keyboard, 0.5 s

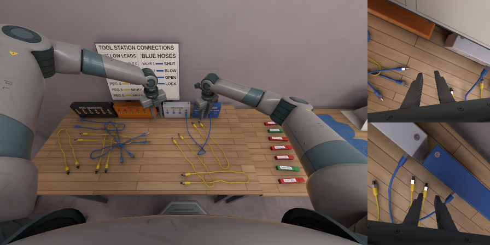R 127 627 526, 0 100 0, 86 0 51, 30. L -155 583 493, 0 100 -1, 84 0 54, 30. Base. Head 0 52. Camera 702, 0 79 61, 100 0 0

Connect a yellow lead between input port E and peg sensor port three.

R> a5 f49 s8
